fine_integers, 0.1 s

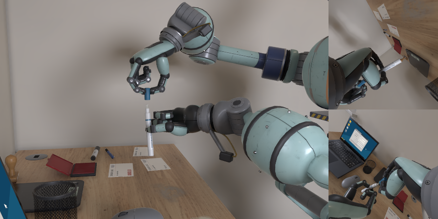R 614 -12 263, 9 3 -100, 96 26 10, 2, tips 18 34 106, 19 57 108, 6 45 63, -10 43 56. L 621 -1 188, 100 -2 -6, 2 99 14, 2, tips 18 -34 106, 19 -57 108, 6 -45 63, -10 -43 56. Camera 703 724 340, -17 -97 -15, -98 18 0
61394,-1189,26304,18781,24478,1278,197,1757,3390,10613,1868,5697,10837,619,4477,6292,-1008,4340,5588,62067,-141,18800,1238,16228,938,160,1757,-3426,10589,1883,-5692,10753,639,-4482,6312,-1018,-4263,5611

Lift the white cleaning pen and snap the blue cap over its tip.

61465,-1177,26119,18778,24478,1278,0,1723,3682,10417,1953,5222,10533,621,4482,6289,-1006,4300,5586,62063,-152,18810,1239,16231,936,0,1815,-3799,10405,1909,-5335,10604,641,-4488,6309,-1016,-4267,5603
